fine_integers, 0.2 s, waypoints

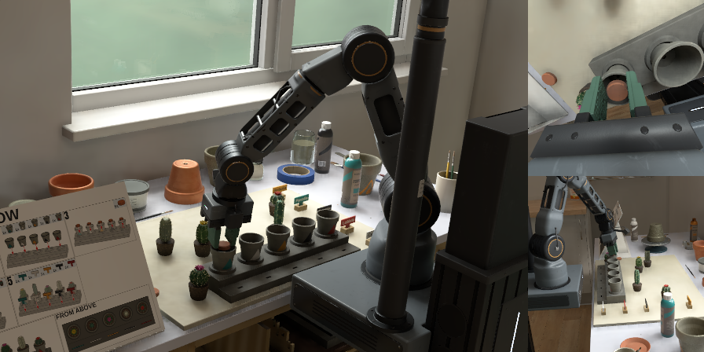R 338 255 117, 20 -5 -98, -25 -97 0, 29. Base. Camera -858 1238 846, 69 -63 -35, -65 -75 7
33827,25513,11680,30736,-3863,3178,2850,0,0,0

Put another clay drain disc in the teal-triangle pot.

33830,25517,11680,30741,-3865,3183,3950,3,1,2
